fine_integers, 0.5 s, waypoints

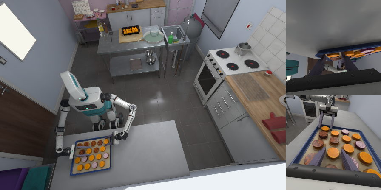R 559 -15 824, 0 84 -54, 100 1 0, 64. L 489 164 824, 0 -86 -51, 100 0 0, 64. Base. Camera 832 592 2138, -55 3 -83, 14 99 -5
55858,-1522,82367,-16124,-16260,-8792,6367,48865,16401,82405,15893,15967,-9018,6382,0,0,0

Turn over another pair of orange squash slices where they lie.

55895,-1510,82381,-16143,-16262,-8796,4896,48823,16412,82362,15894,15980,-9004,4782,-9,-1,-2
